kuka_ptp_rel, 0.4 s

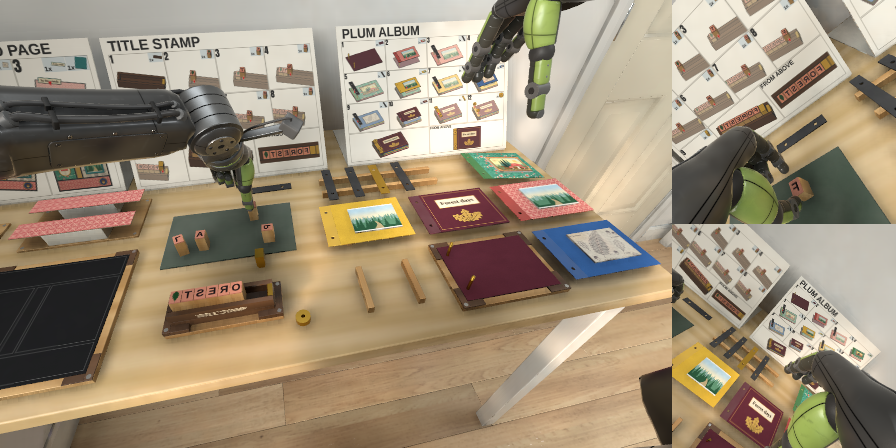R joints 99 59 -43 104 -99 115 -143, 420 -327 278, 0 0 -100, 100 0 0, 96, tips 15 -12 123, 21 106 124, 4 106 125, -13 107 122, -28 104 102. L joints 114 11 -116 80 81 -58 73, 595 1 54, 0 0 -100, -100 4 0, 16, tips 15 -25 124, 16 -69 126, 7 -43 74, -10 -40 66, -21 -39 60. Torso joints 262. Base. Camera 102 -25 416, 70 -21 -68, -28 -96 0

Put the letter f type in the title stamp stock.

L: PTP_REL {A1 -0.91, A2 -0.03, A3 -0.41, A4 0.35, A5 -1.23, A6 0.57, A7 1.04}
L: GRIP(16.1)
